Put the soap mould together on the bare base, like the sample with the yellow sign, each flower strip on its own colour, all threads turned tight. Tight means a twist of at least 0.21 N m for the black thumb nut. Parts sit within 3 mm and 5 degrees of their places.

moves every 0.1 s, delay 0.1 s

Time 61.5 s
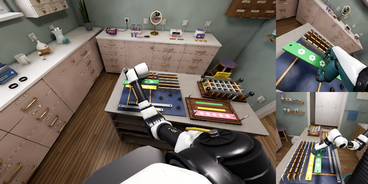C548 R502636395499600500509500600025t517520607i517574608m506545562r489543556l478541551e520619300 E474548

B499499496
B498495485
B495490468
Rt499505499r500501500 B493485452
B491481440
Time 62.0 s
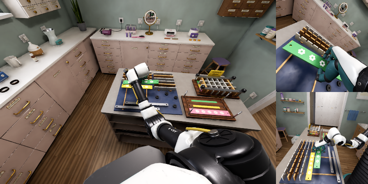C548 R503636395500600500509500600025t517520607i517574608m506545562r490543556l478541551e522619300 E474548

B489478431
B488477427
B488478428
B489480434
B491483443
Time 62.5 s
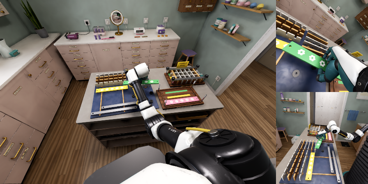C548 R502636395499600500509500600025t516520607i517574608m506545562r490543556l478541551e519619300 E474548

B494487458
B497492474
R498499500500500499500
hold
hold
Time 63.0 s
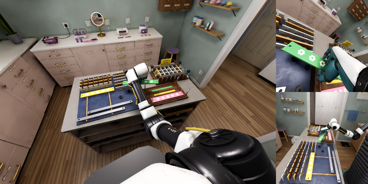C548 R501636395500600500509500600025t516520607i517574608m506545562r490543556l478541551e519619300 E474548

hold
hold
hold
hold
hold
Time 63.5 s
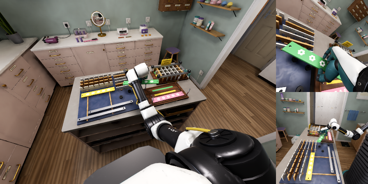C548 R502636396500600500509500600025t516520607i517574608m506545562r490543556l478541551e520619300 E474548

hold
R507495500500498500500
R518493502501496501500
R534494505501493503500
R546496507501490504500
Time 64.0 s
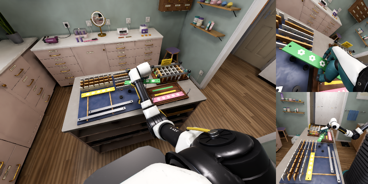C548 R508635397498600501505499600025t516520607i517574608m506545562r490543556l478541551e527620302 E474548

R556498509502488505500
R561498510502487505500
R562498510502487505500
R562497510502487505500
R557502509502487505500
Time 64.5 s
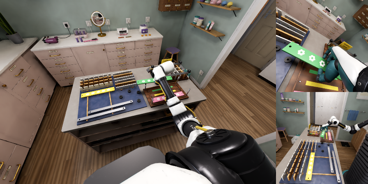C548 R535635402491600502484497599025t516520607i517574608m506545562r490543556l478541551e563614304 E474548

R552508509502488505500
R537522506501492504500
R522534503501496502500
R507543500
R501543500
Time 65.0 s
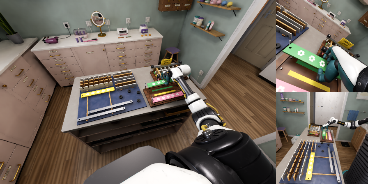C548 R551647406485599502472494596025t516520607i517574608m506545562r490543556l478541551e575608302 E474548

R499537499
R499528499
R500515499
hold
R500498499
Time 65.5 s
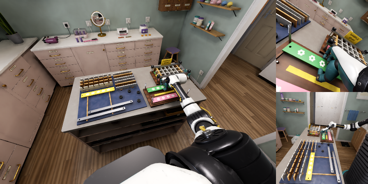C548 R551660406485599502472494596025t516520607i517574608m506545562r490543556l478541551e570611302 E474548

hold
hold
R500498499499499500500
R501498499498499500500
R502497499497499500500
R502496499497500501500
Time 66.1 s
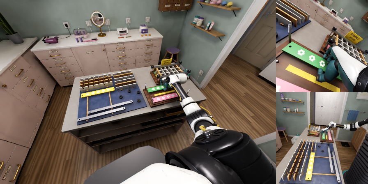C548 R551660406485599500471496596025t516520607i517574608m506545562r490543556l478541551e570611303 E474548

hold
R501498499499500500500
hold
hold
hold
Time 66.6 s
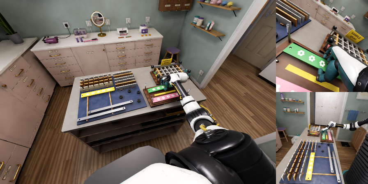C548 R552660406485599498471498596025t516520607i517574608m506545562r490543556l478541551e570610304 E474548

R500497498500500501500
R500497498499500502500
R500497498499500502500
R500497499499500503500
R500497499499500503500
hold
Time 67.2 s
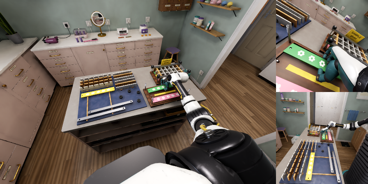C548 R552659406482598496471498596025t516520607i517574608m506545562r490543556l478541551e570609304 E474548

R499497498499500501500
hold
hold
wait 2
R499499499
R499500499
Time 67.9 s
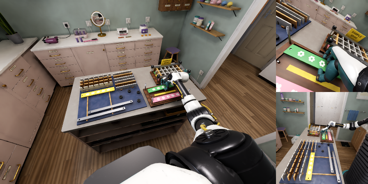C548 R552659406480598495472499596025t516520607i517574608m506545562r490543556l478541551e570609305 E474548

R499501499
R499502498
R499502498
R500503498
R500503499
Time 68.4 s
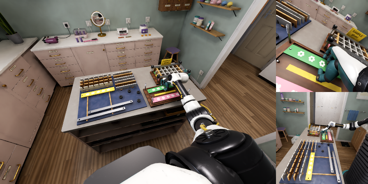C548 R552661406480598495472499596025t516520607i517574608m506545562r490543556l478541551e570609305 E474548

R500504499
hold
hold
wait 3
R499498498t500503500i500497499
Rt500499500i500499500
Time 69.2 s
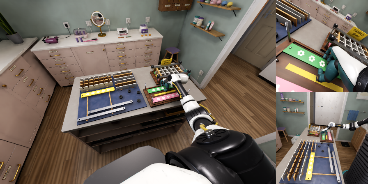C548 R552663406480598495472499596025t516520607i517574608m506545562r490543556l478541551e569609305 E474548

Rt499498500i500502500
Rt499496500i500505500
Rt499495501i499505501m500500501
Rt500496501m500499505r500500503l501498503
Rm500499506r500498506l501498505
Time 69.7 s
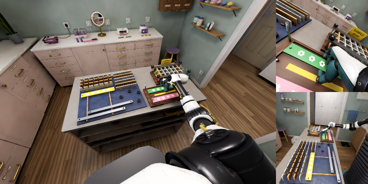C548 R552663406480598495472499596032t515515608i516578609m506545564r490543557l478541552e569610305 E474548

Rt501500500m500500506r501496505l500499504
Rm500500506r500498505l500500502
Rm500499505r500499504l500500502
Rm500499504r500501503
Rr500500502
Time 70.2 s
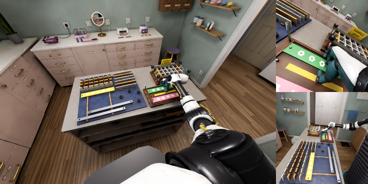C548 R552663406480598495472499596031t516515608i516579609m506543573r490540565l478539557e569610305 E474548

R500492499l501500502
R500483499r500500501
R500472499
R499465498l500500501
R499458498
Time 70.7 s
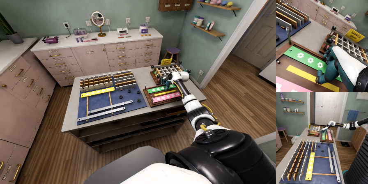C548 R552655406480598495472499596031t516515608i516579609m506543574r490540566l479539559e572608304 E474548

R499452498
R500454498
R499461499
R499475499
R499487499
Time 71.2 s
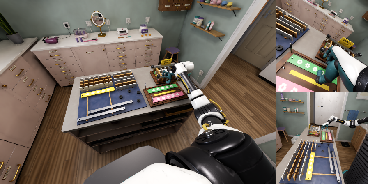C548 R552637406480598496472499596031t516515608i516579609m506543574r490540566l479539559e578602306 E474548

hold
hold
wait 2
B501502504
B504509515
B508520531
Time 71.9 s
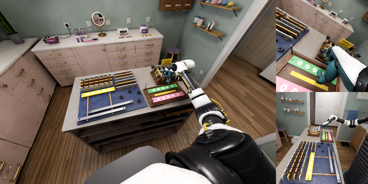C548 R551636406480598495472499596031t516515608i516579609m506543574r490540566l479539559e577602306 E474548

B511530547
B514539561
B516544569
B517546573
B516546572
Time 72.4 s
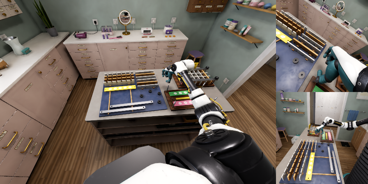C548 R551636405480598495471499596031t516515608i516579609m506543574r490540566l479539559e579602305 E474548

B515543567
B513536557
B510527544
B506517528
hold
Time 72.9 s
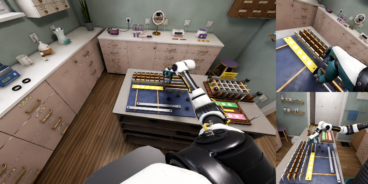C548 R553636405480598495471499596031t516515608i516579609m506543574r490540566l479539559e581602305 E474548

hold
R502498499
hold
hold
hold
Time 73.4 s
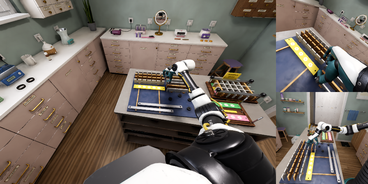C548 R552636406480598495472499596031t516515608i516579609m506543574r490540566l479539559e578602306 E474548

hold
hold
hold
hold
hold
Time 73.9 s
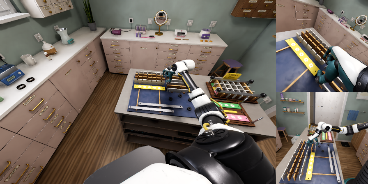C548 R552636406480598495472499596031t516515608i516579609m506543574r490540566l479539559e578602306 E474548

hold
Rt500499502i499502503
Rt501494510i499509511
Rt501485515i499518515
Rt499478512i500522510
Rt499481505i501512504
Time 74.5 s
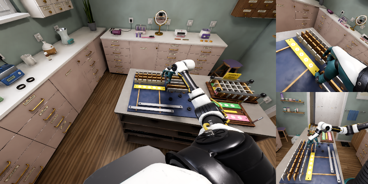C548 R552636406480598495472499596056t517500623i514599624m506543574r490540566l479539559e578602306 E474548

Rt500488501i501507500
Rt499495500
hold
hold
R493499499500502499500t500504501i500498501
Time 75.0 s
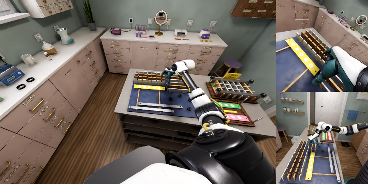C548 R552636406480598495472499596072t515488623i515606624m506543574r490540566l479539559e578602306 E474548

R486501500501505497500t500514502i500489502
R476503501501508496500t500515501i500489501
R470504502501510494500i500489500
R462505502501513493500i500494499
R456507503501516492500i500491499
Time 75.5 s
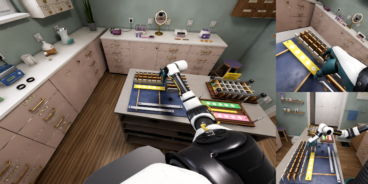C548 R541638407486599499484499599047t515505626i515590626m506543574r490540566l479539559e565610306 E474548

R455507503502516491500t500502498i500490500
R457507503502515491500t500509500i500496500
R464507502501512493500t500505500i500496500
R472509501501509495500t500504500i500498500
R484513500501506497500t500498500i500499500
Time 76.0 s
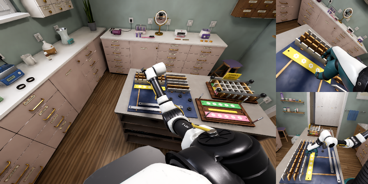C548 R524642408498600502506498600037t515511625i515581625m506543574r490540566l479539559e540616307 E474548

R493515499t500509499i500491499m500500499r500500499l500500499
R499511499500501499500t500503500i500499500m500501500r499500500l501500500
Rt501510499i501491499m500500499r500500499
Rt500498500i500504500m500500501r500500501l500500501
hold
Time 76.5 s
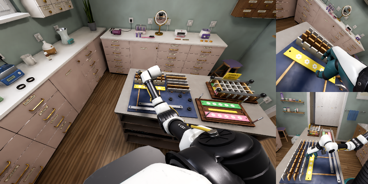C548 R522647408500600503509497600026t515518624i516574625m506544574r490540566l479539559e536617306 E474548

hold
hold
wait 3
R500507499
R500516500
R500524500
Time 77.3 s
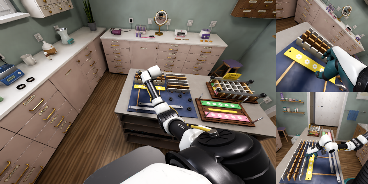C548 R523649409500600503509497600033t515514624i515580625m506543575r490540567l478539560e536617306 E474548

R500523500
R500519500500501500500
R500514499
R500510499
R500509499
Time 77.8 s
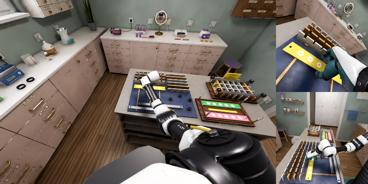C548 R523659409500600502510498599033t515514624i515580625m506543575r490540567l478539560e535618305 E474548

R500506499
hold
hold
Rt500506500i500495500
hold
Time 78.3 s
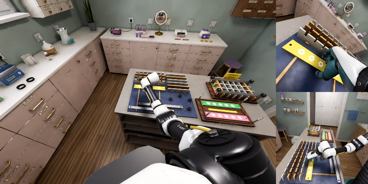C548 R523662409500600502510498599033t515514624i515580625m506543575r490540567l478539560e535618304 E474548

hold
Rt500504500i500496500
Rt500501500i500499500
Rt500505500i500495500m500500498r500500498l501500499
Rt501509499i501491499m500500497r500500497l501500497
Rm500500497
Rt500511498i501489498m500500497r500500497l501500497
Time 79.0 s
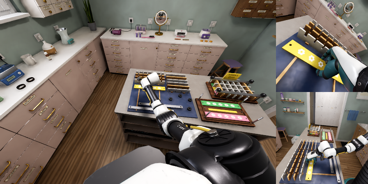C548 R523661409500600502510498599024t515520625i515575625m506544572r490540564l479539558e535618304 E474548

Rm500500497r500500497
Rm500500497r500500497l500500498
Rm500500497r500500497l500500498
hold
Rt501510498m500500497r500501497l500501498
R499494499
R499488499m500500497r500501498l500501498
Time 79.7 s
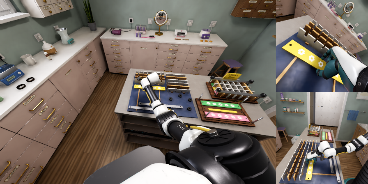C548 R523662409500600502510498599024t515520624i515574625m506544566r490540559l479540553e535618304 E474548

R499478499
R500468498m500501498r500501498l500501499
R500458498
R500451499
R500451499r499502499l500501499
